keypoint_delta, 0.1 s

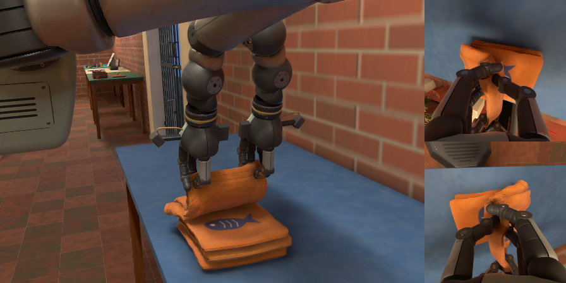R -43 287 809, -10 95 29, -32 -31 89, 2, tips 0 0 139, 23 -6 139, 0 20 149, -23 6 145. L 86 286 857, -10 95 29, 32 31 -90, 3, tips 0 1 139, 23 3 140, 0 -19 148, -23 -9 145. Base. Camera 445, -1 24 97, 100 4 0

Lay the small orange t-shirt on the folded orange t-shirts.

R505515486498499502502502494t500517488i500500500m500473489r500486493 L505515487500499503503502495t500482488i500501500m500523491r500514493 B500500500
